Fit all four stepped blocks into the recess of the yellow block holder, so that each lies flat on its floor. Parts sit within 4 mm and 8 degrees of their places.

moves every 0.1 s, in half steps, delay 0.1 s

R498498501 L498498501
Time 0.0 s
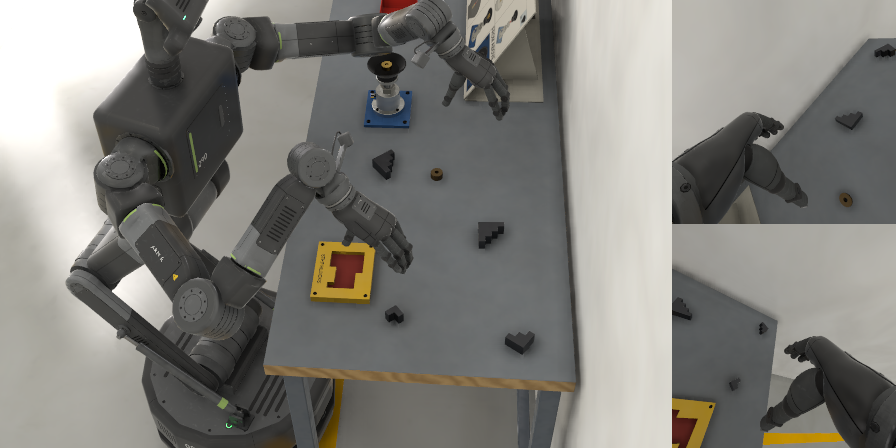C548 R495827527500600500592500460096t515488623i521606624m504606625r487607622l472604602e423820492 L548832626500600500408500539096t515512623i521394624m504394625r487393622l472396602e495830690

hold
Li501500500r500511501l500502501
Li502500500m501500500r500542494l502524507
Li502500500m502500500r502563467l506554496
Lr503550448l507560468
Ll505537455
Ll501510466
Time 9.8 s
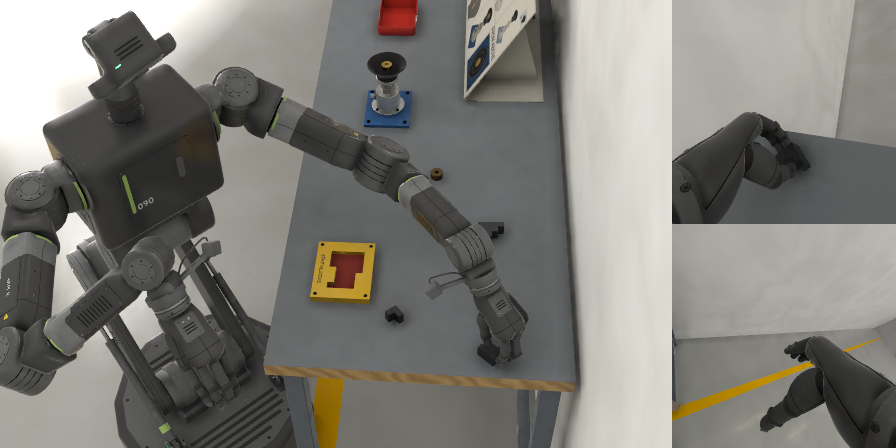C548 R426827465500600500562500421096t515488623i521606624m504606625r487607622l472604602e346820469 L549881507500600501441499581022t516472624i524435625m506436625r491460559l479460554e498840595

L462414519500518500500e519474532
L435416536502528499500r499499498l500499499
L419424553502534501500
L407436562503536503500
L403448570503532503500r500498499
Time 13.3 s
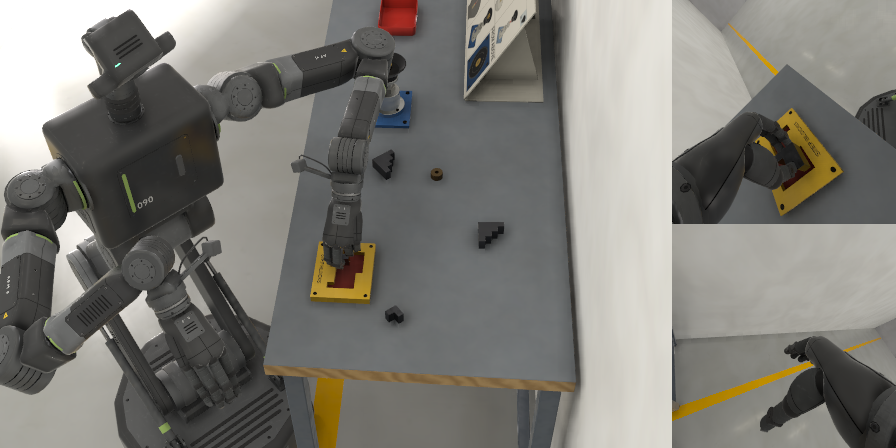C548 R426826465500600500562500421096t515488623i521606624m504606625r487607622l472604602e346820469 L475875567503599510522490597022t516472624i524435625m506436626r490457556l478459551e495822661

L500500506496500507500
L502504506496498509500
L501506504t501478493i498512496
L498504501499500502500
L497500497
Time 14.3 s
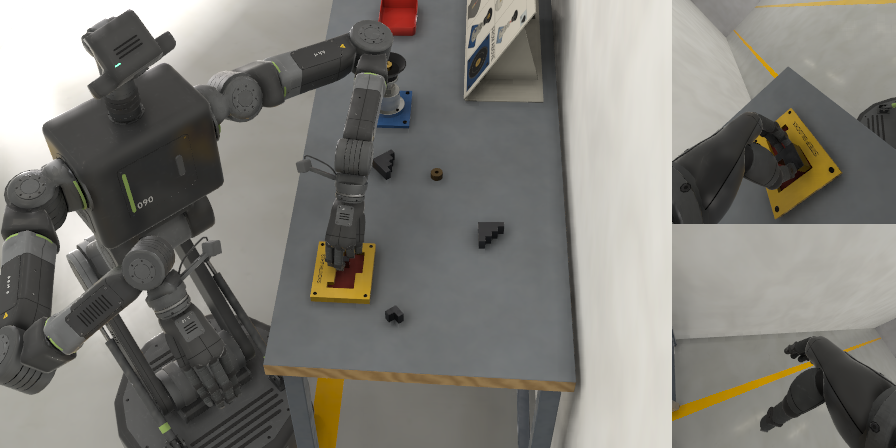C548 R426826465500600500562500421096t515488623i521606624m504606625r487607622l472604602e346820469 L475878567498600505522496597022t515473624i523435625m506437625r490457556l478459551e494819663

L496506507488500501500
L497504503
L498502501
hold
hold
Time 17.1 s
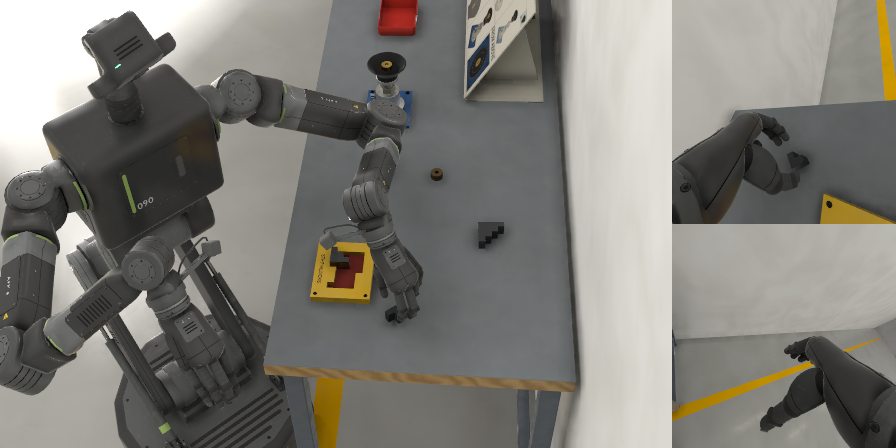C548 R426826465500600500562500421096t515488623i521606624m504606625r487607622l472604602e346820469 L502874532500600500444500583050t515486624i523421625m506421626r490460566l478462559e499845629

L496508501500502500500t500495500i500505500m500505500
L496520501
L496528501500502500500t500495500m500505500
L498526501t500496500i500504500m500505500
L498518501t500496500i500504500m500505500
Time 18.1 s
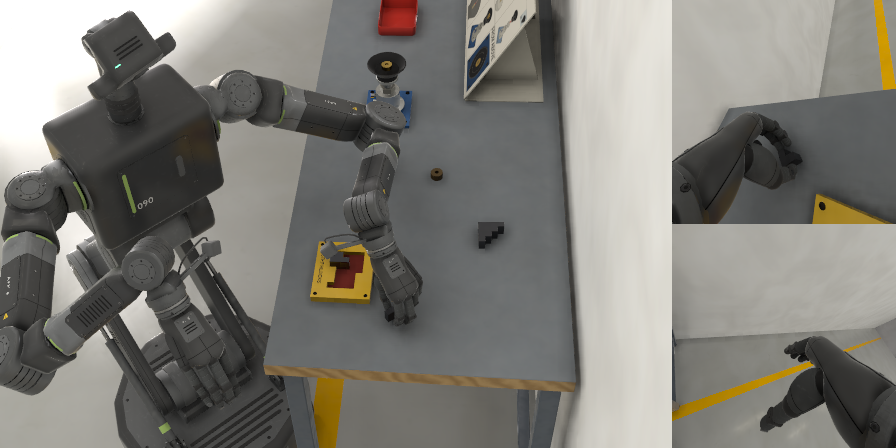C548 R426826465500600500562500421096t515488623i521606624m504606625r487607622l472604602e346820469 L502881532500600500446500584026t515474625i523433625m506434626r490460566l478462559e498847630

Lt500500499i500504500
Li500504500
Li500504500
Lt500501500i500504500
Li500504500
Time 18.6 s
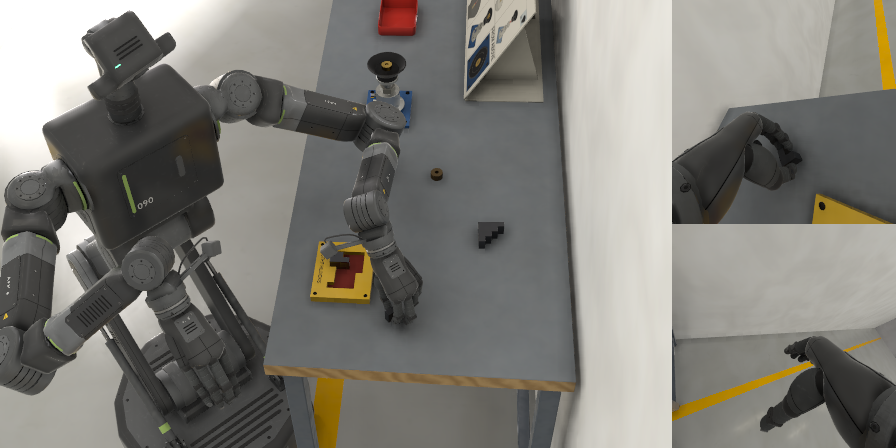C548 R426827465500600500562500421096t515488623i521606624m504606625r487607622l472604602e346820469 L502881532500600500446500584023t515474624i523439625m506432626r490460566l478462559e498847630

Lt500501500i500505500
Li500505500
Li500505500
Li500505500
Lt500497500i500501499m500503499l500499500
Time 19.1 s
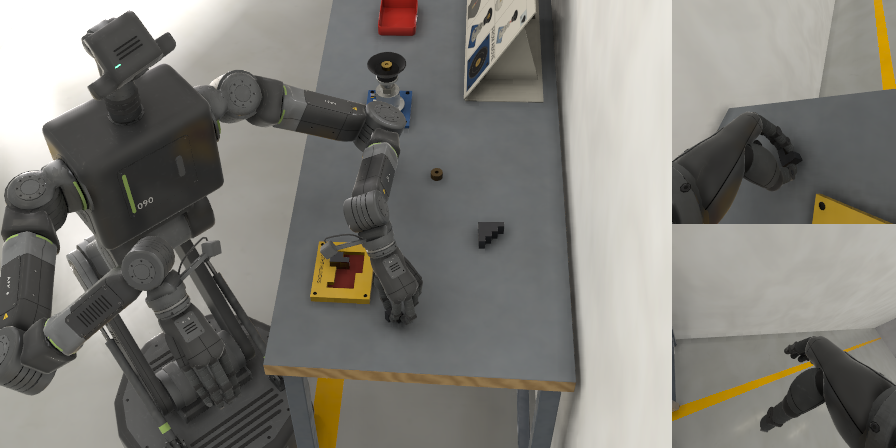C548 R426826465500600500562500421096t515488623i521606624m504606625r487607622l472604602e346820469 L502881532500600500446500584021t515475624i523446626m506432626r490460566l478462559e498847630

Lt501490498i499504498m500506498r500500498l500499499
Lt501483496i498506497m500509497r500500497l501500497
Lt501483495i498507497m500509497r500500497l501499497
Li499508497m500510497r500500497
Lt501484496i499508497r500500497l501499498
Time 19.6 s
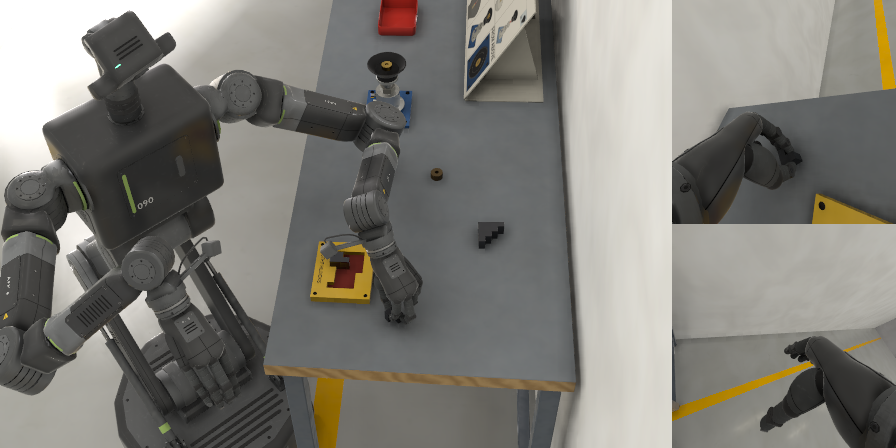C548 R426826465500600500562500421096t515488623i521606624m504606625r487607622l472604602e346820469 L502881532500600500446500584015t515471624i523448625m506434625r490460563l479460556e498847630

Lr500500497l500500498
Lt501483495r500500497l500500498
L499484502
L499462502r500499497l500499498
L498438515500496500500
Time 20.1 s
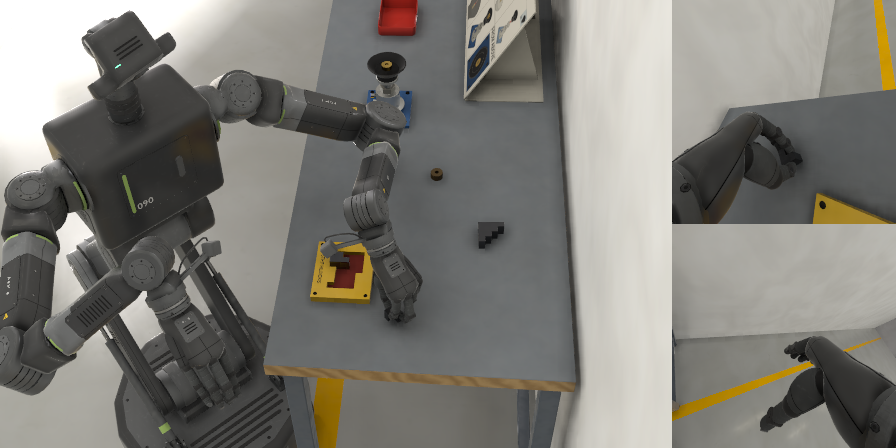C548 R426827465500600500562500421096t515488623i521606624m504606625r487607622l472604602e346820469 L502880532500600500446500584015t515472624i523448625m507434626r490460559l479460554e498847630

L494422539500488500500
L484420562502476501500m499510496r499499499l500499498
L468430581505462503500
L450448582505452503500e506476515
L432464572505446503500i498507497r500498499e508488490
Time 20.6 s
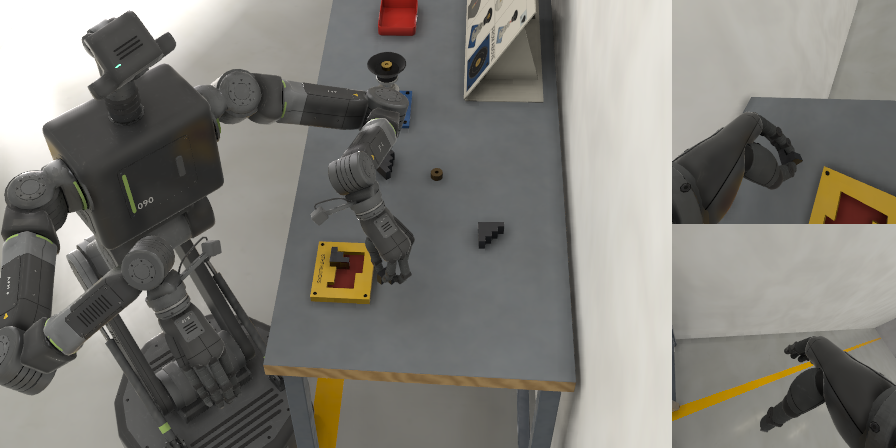C548 R426826465500600500562500421096t515488623i521606624m504606625r487607622l472604602e346820469 L496862547498600501427498569015t515471624i523448625m506434625r490458557l478458551e501839635

L430478554505448505500e509492464
L435492536503454505500e510490452
L440498524503460503500e520458453
L443506519503460503500e527422453
L447514518503458505500e526402451
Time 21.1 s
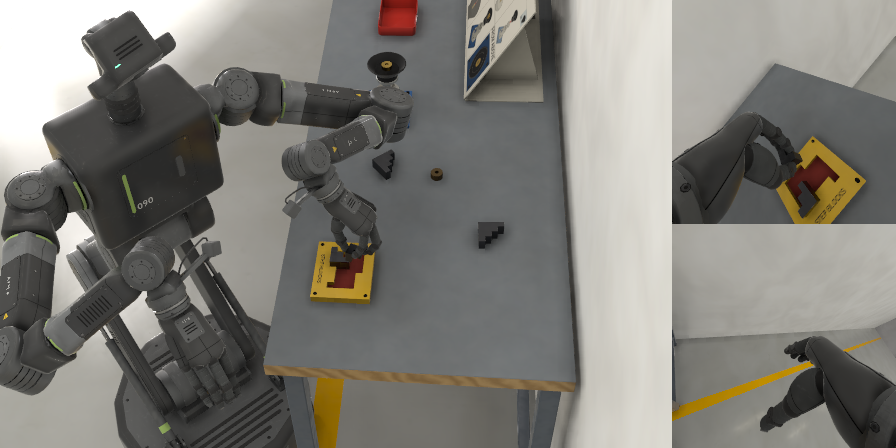C548 R426827465500600500562500421096t515488623i521606624m504606625r487607622l472604602e346820469 L482860556495600502408495539015t515471624i523448625m506435625r490457556l478458550e503835628

L462524521503460505500e517424462
L480536520503468505500e507462481
L496542518503478505500e502486499
L505540511501488504500e501490510
L506528507e501488510
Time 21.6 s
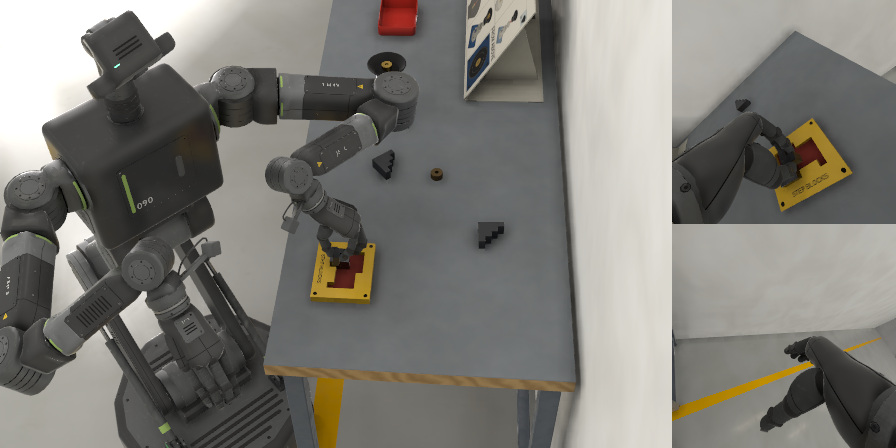C548 R426827465500600500562500421096t515488623i521606624m504606625r487607622l472604602e346820469 L476869560490600502401490512015t515471624i523448625m506435625r490457556l478458550e507820622

L503512503e502488506
L501502502e501492502
Le500494500
hold
hold
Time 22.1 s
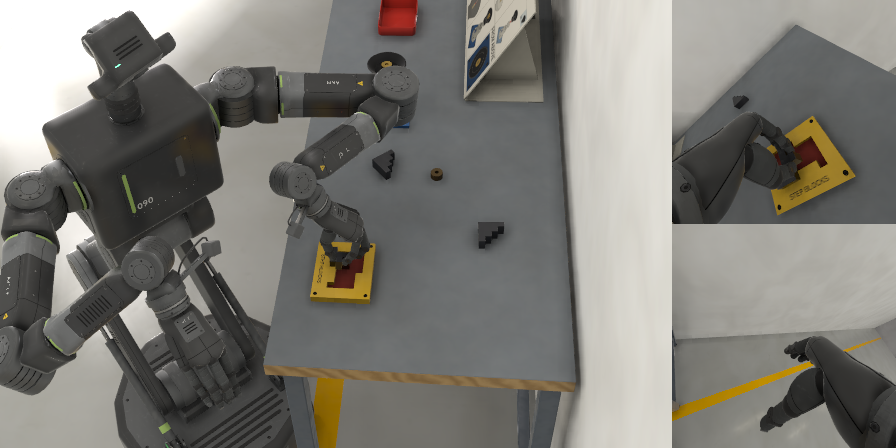C548 R426826465500600500562500421096t515488623i521606624m504606625r487607622l472604602e346820469 L477871561490600502401490511015t515471624i523448625m506435625r490457556l478458550e507819623

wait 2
L498500501502500501500
L496504501505500503500e500494494
L496508501e500490492
L498508501e501490496
L498508501t500483495i499506498e499496496
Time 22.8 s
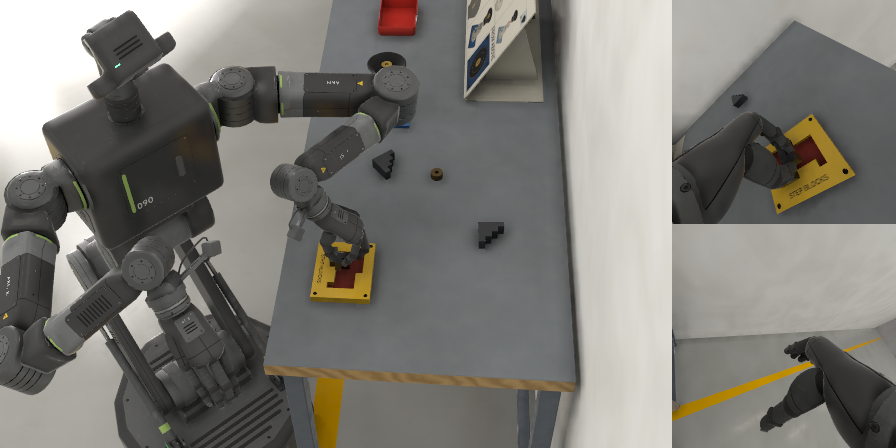C548 R426826465500600500562500421096t515488623i521606624m504606625r487607622l472604602e346820469 L477872561489599504401489511015t515471624i523448625m506435625r490457556l478458550e507818622

L498506501
L499506502
L499508502
L499508502
L498510501
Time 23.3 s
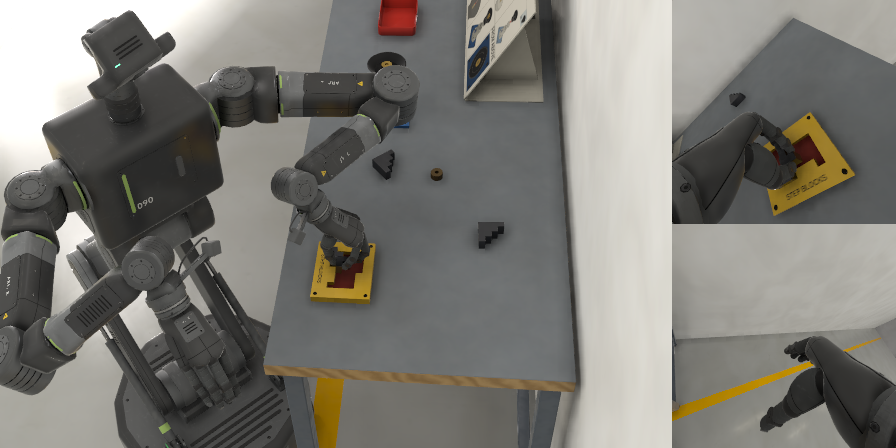C548 R426826465500600500562500421096t515488623i521606624m504606625r487607622l472604602e346820469 L477875561489599504401489511015t515471624i523448625m506434625r490457556l478458550e507818622

L498508501
L498508501
L494506502500500492500
L490506503498500484500e500504471
L488506503497500482500e501496465
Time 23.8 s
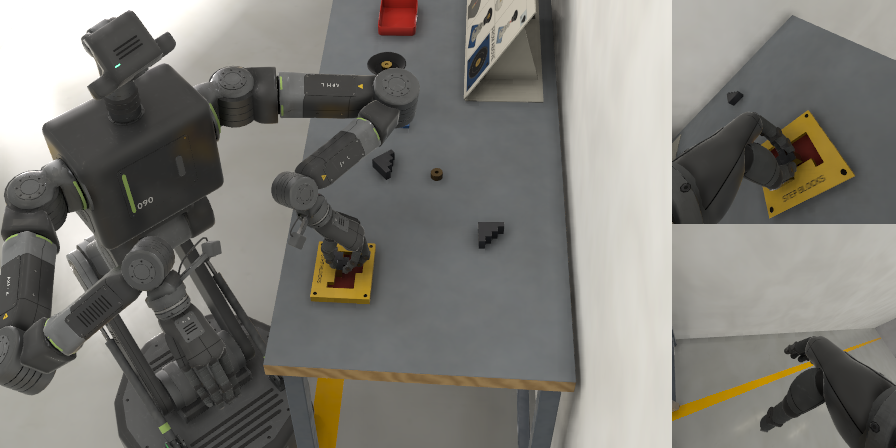C548 R426826465500600500562500421096t515488623i521606624m504606625r487607622l472604602e346820469 L477878561492600504401492511015t515471624i523448625m506434625r490457556l478458550e507819619

L492508502499500488500e498494469
L494506502500500494500e499496482
hold
hold
hold
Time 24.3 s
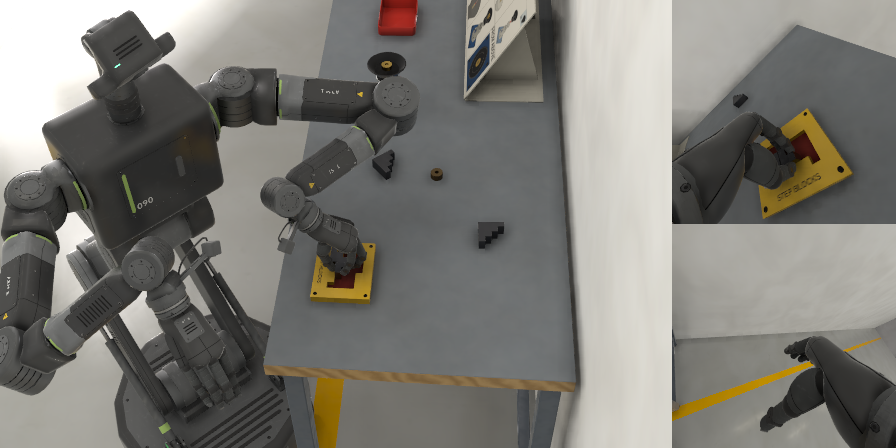C548 R426826465500600500562500421096t515488623i521606624m504606625r487607622l472604602e346820469 L476880561500600503401499511015t515471624i523448625m506434625r490457556l478458550e507819615

hold
Lt500487496i499505498m500508497
Lt500496499i500502499m500503499e501488496
L498494501t500501500i500499500m500499500
L498488501t500501500i500498500m500499500e500476492
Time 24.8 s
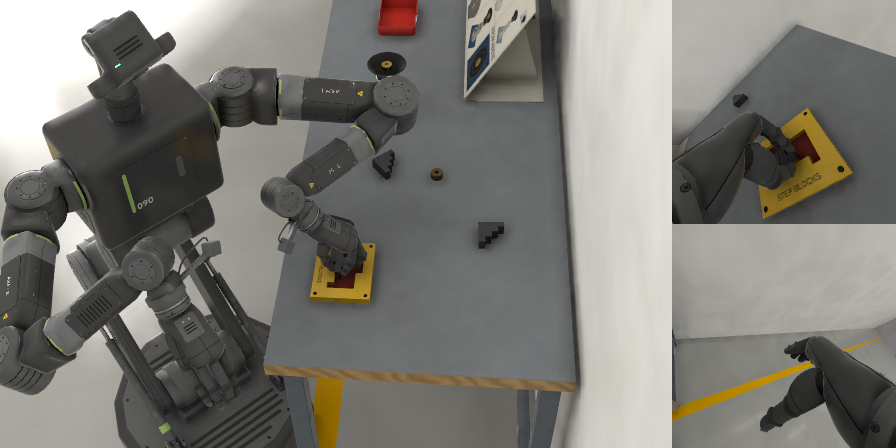C548 R426827465500600500562500421096t515488623i521606624m504606625r487607622l472604602e346820469 L476879561500600503401499511017t515473624i524447625m506433626r490457556l478458550e507817615

L501468502t500501500i500498500m500498500e502462499
L510446506t500502500i500498500m500498500e503454518
L539434514500498500500t500505500i500493500m500495500r500501501l500501501e502458560
L571436524t500510500i500483500m500490499r500500503l501503503e498466602
L600448533498498499500t500514500i500478500m500486499r500501505l500501504e486480626
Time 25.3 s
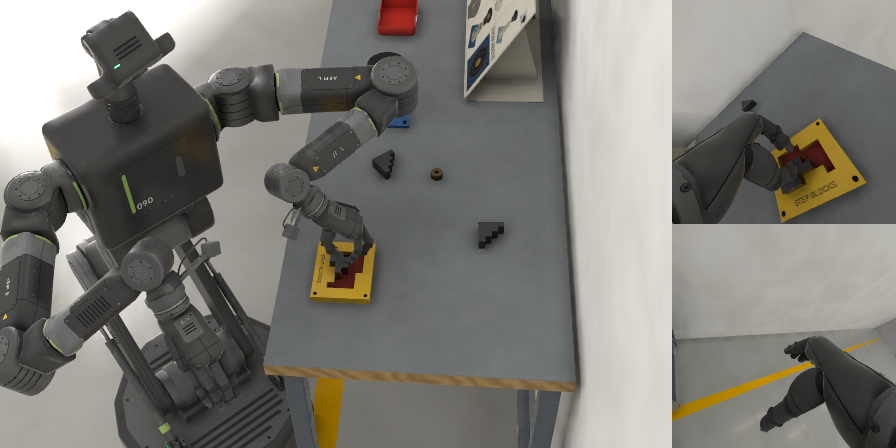C548 R426827465500600500562500421096t515488623i521606624m504606625r487607622l472604602e346820469 L481869562500600503401499510026t515476624i524442625m506429626r490457556l478459551e507809619

L616464539498498499500t500517500i500476500m500484500r500503505l500501503e478494632
L623478541498496499500t500518500i500479500m500483500r500502505l500501505e471506624
L625488543i500485500r500501504l501501504e467512602
L625494541t500505500m500495500l501500504
L627500540499498498500m500501500r500500502
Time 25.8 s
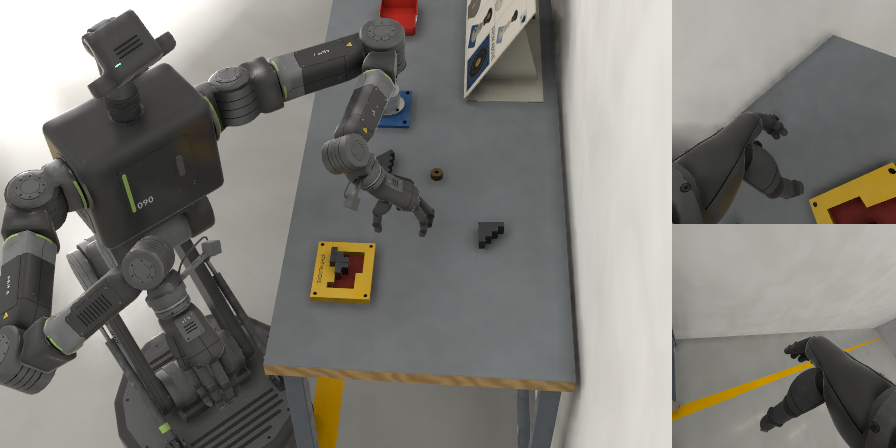C548 R426826465500600500562500421096t515488623i521606624m504606625r487607622l472604602e346820469 L511863572499600502400499508077t515500624i524409625m506406625r490460564l479461558e502808649

L625508541498496499500m500501500
L623514539m500501500r500500501
L614518538
L600522533499498498500
L584526527
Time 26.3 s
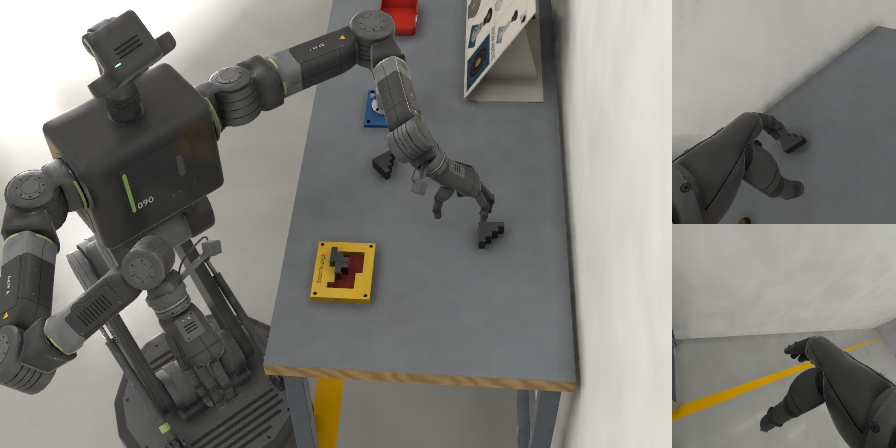C548 R427826465500600500562500421096t515488623i521606624m504606625r487607622l472604602e346820469 L541866582499600501400499507077t515499624i524407625m506407625r490460566l479461559e497810660

L567530519499498498500
L547530512
L529528507
L511518503
L502510501498498499500
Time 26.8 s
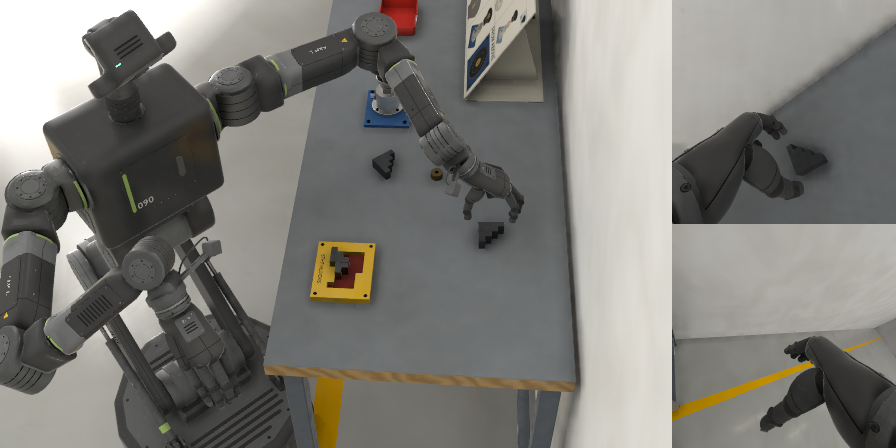C548 R427826465500600500562500421096t515488623i521606624m504606625r487607622l472604602e346820469 L555873587499600501400499505077t515499624i524407625m506407625r490460566l479461559e497811659

hold
hold
hold
L497508497t500494500i500505500m500505500
L497518495
L497524495502500499500t500495500i500505500m500505500
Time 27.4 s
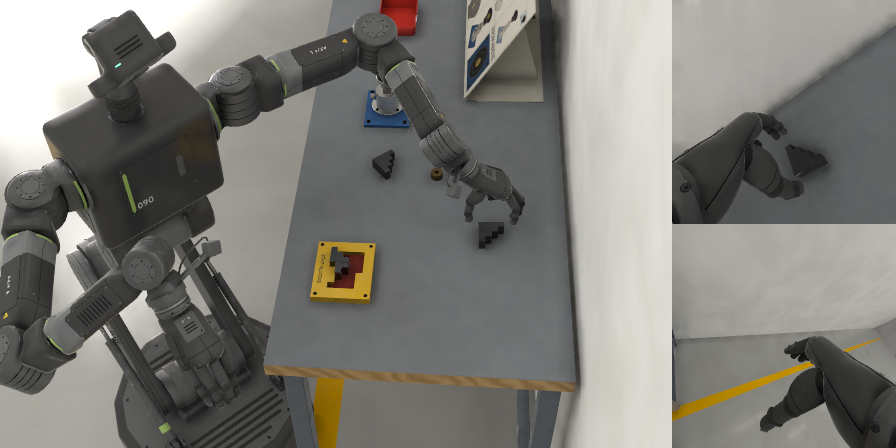C548 R426826465500600500562500421096t515488623i521606624m504606625r487607622l472604602e346820469 L556876586500600499400500505071t515496624i524410625m506410625r490460566l479461559e498812658

L497524497t500495500i500505500m500505500
L498518499t500495500i500505500m500505500
L498512501t500495500i500505500m500505500
L498504501t500495500i500505500m500505500
Lt500496500i500505500m500505500
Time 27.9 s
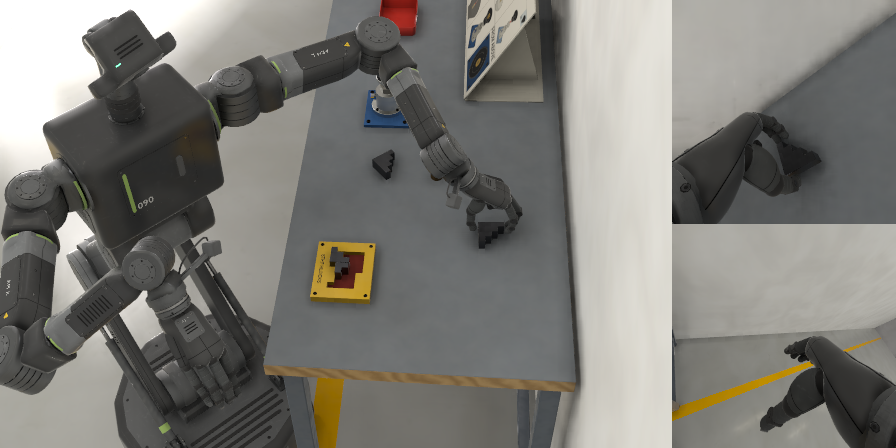C548 R427826465500600500562500421096t515488623i521606624m504606625r487607622l472604602e346820469 L556881586500600500400500505058t515489624i524417625m506417625r490460566l479461559e498812657

Lt500496500i500505500m501500500
Lt500501500i500505500
Li500505500
Li500505500
Li500505500m499501500
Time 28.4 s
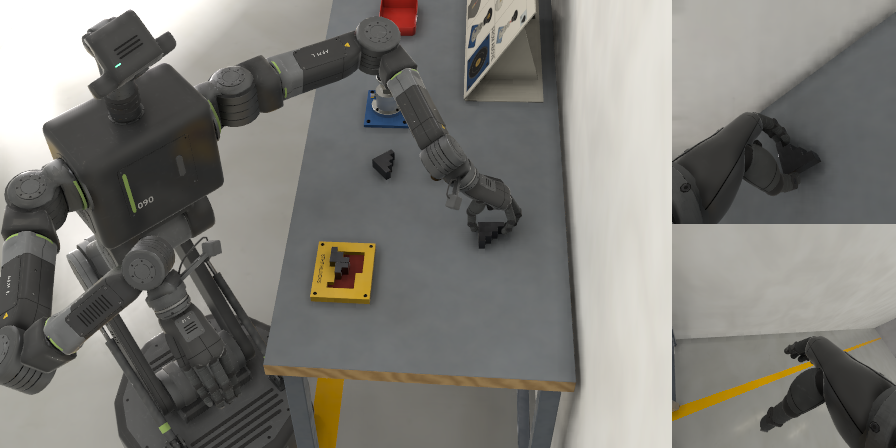C548 R426826465500600500562500421096t515488623i521606624m504606625r487607622l472604602e346820469 L556881586500600500400500505051t515488624i524426625m507418625r490460566l479461559e498812657

Li500505500
Li500505500
Li500505500
Li500505500
Lt500498500i500501500
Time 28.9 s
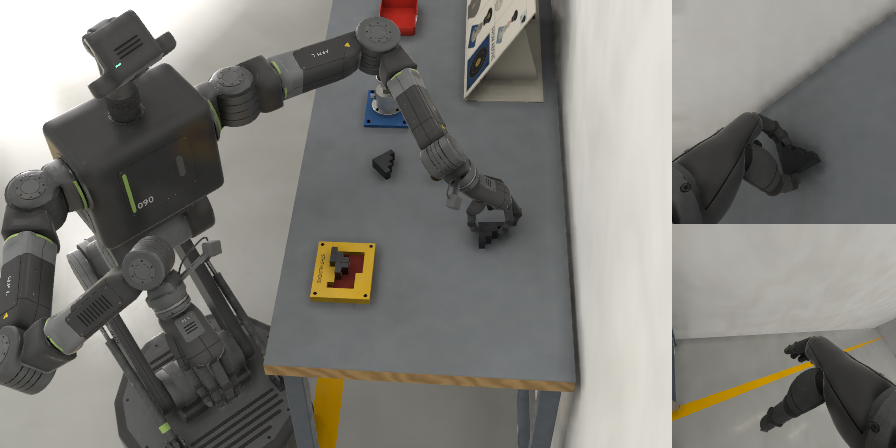C548 R427826465500600500562500421096t515488623i521606624m504606625r487607622l472604602e346820469 L556881586500600500400500505048t515488624i524433626m506418625r490460566l479461559e498812657

Lt501487499i499505499m500506499r500500499l500500499
Lt502476497i498510497m500511498r500500497l500500497
Lt502471493i498514495m500514496
Lr500500497l501499497
Lt502470493i498516495m500516496r500500497l501499498
Ll501499498
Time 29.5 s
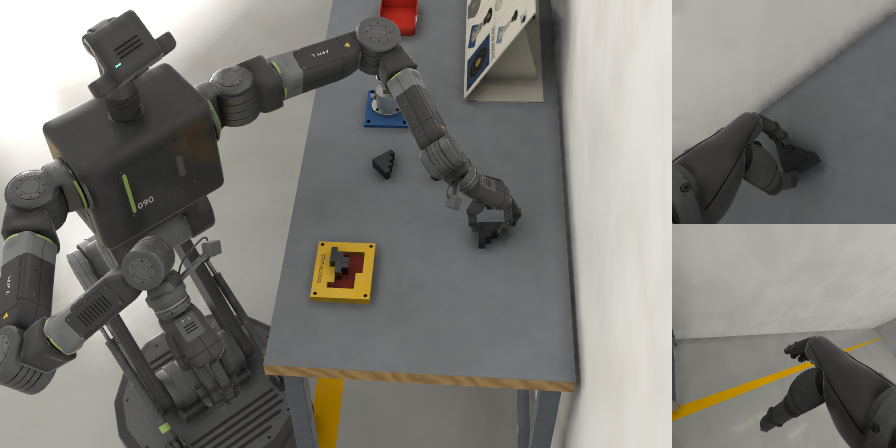C548 R426826465500600500562500421096t515488623i521606624m504606625r487607622l472604602e346820469 L556881586500600500400500505042t515485624i523434625m506420625r490460562l479460556e498812657

Lr500500497l500500498
hold
Lr500499497l500500498
L496484499
L496460499499502498500
L482436496499510498500r499499498l500499499
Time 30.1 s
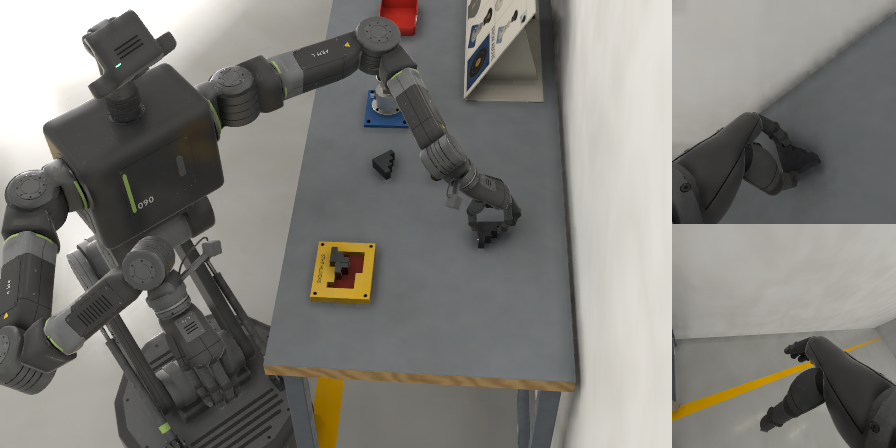C548 R427827465500600500562500421096t515488623i521606624m504606625r487607622l472604602e346820469 L556880586500600501400500504042t515485624i523435625m506420625r490459558l479460552e498812657

L458420491500524500500
L436426484501540502500
L420444480501550502500
L413462478501554504500
L413474478501556504500
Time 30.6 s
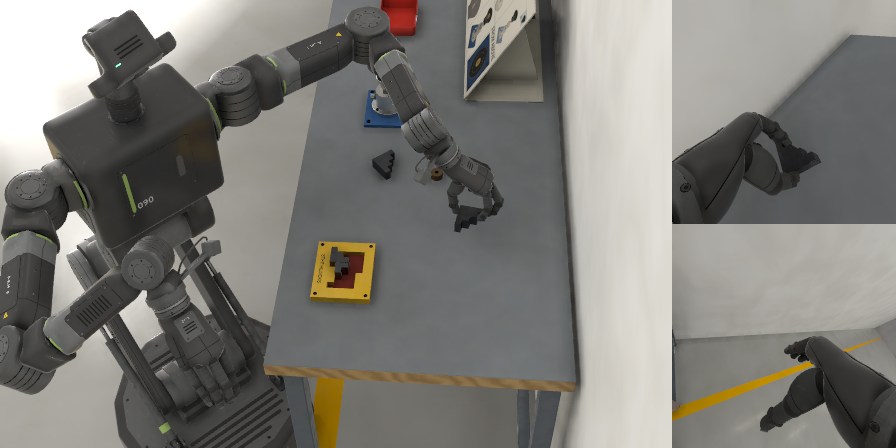C548 R426826465500600500562500421096t515488623i521606624m504606625r487607622l472604602e346820469 L542865582500600501406500533042t515485624i523435625m506420625r490458556l478459552e494811665

L413480478501556504500
L413486478501556504500
L411492476503556503500
L411496476502556501500e490506511
L411498476502556501500e495506505
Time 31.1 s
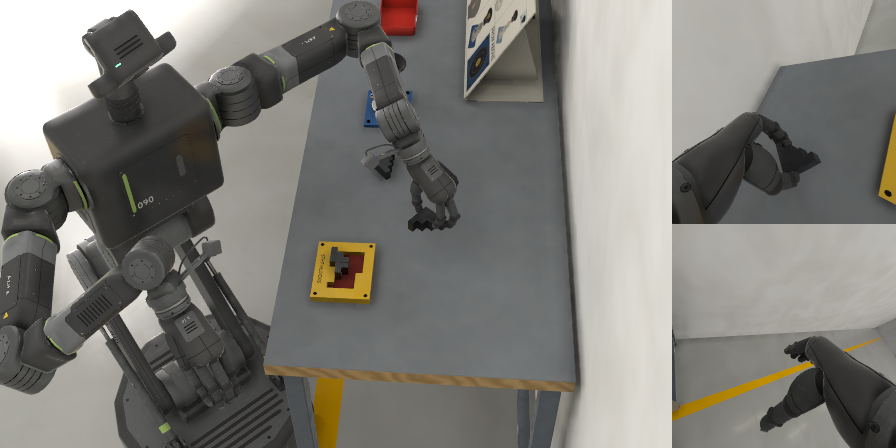C548 R426826465500600500562500421096t515488623i521606624m504606625r487607622l472604602e346820469 L519862576499600504436496577042t515485624i523435625m506420625r490458556l478459552e489811671

L411500476501556504500e499504502
L413502478501556504500e503500497
L413508478502554501500
L418512479502552501500
L424514479502548501500
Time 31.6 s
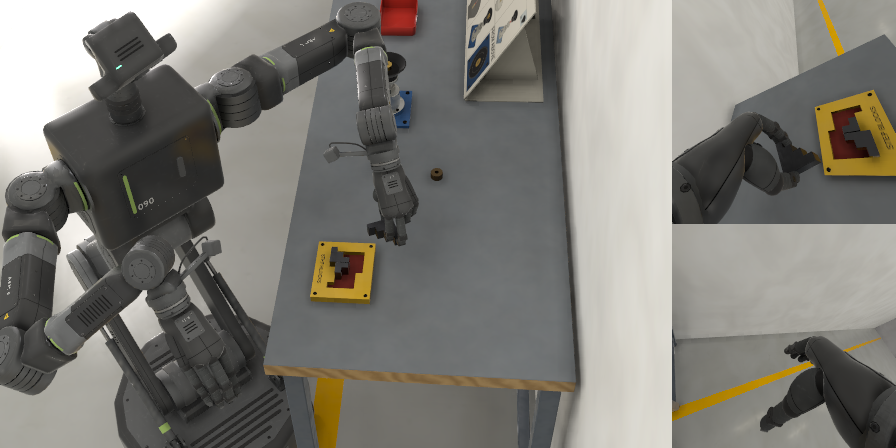C548 R426826465500600500562500421096t515488623i521606624m504606625r487607622l472604602e346820469 L500864571500600506474495596042t515485624i523435625m506420625r490458556l478459552e490812670

L433514483502542501500
L442516485502536501500
L454518490502528501500
L464518491500520500500e512496482
L478516494500512500500i499514496m499515497r500499500l500499499e507496488
